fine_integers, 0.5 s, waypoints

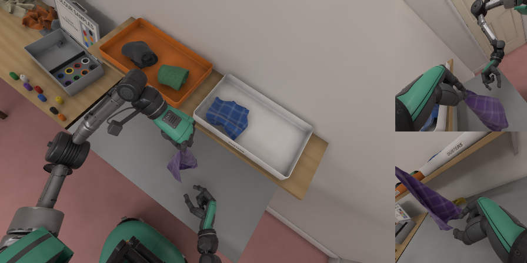R 441 7 205, 17 91 -37, 98 -18 1, 16, tips 15 25 124, 15 68 125, 6 43 74, -10 40 66, -21 39 60. L 494 103 405, 2 -24 -97, -9 97 -24, 0, tips 15 -39 125, 17 -52 126, 6 -45 63, -10 -43 56, -22 -42 51. Base. Camera 322 3 978, 38 15 -91, 58 -81 11
44110,715,20543,-16426,-13739,-11163,1567,1472,2520,12398,1533,6828,12530,619,4345,7426,-972,4012,6626,-2136,3907,5978,49427,10268,40467,-1428,31027,-3765,0,1541,-3852,12504,1659,-5242,12590,641,-4531,6254,-995,-4271,5616,-2198,-4189,5094,0,0,0

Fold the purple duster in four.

44122,713,20516,-16426,-13739,-11164,1533,1471,2510,12399,1434,6847,12518,614,4341,7431,-980,3971,6602,-2148,3931,5972,49427,10270,40473,-1432,31026,-3765,0,1818,-6953,11032,2254,-2134,11016,643,-4450,6316,-1005,-4285,5602,-2162,-4198,5102,0,-3,-1
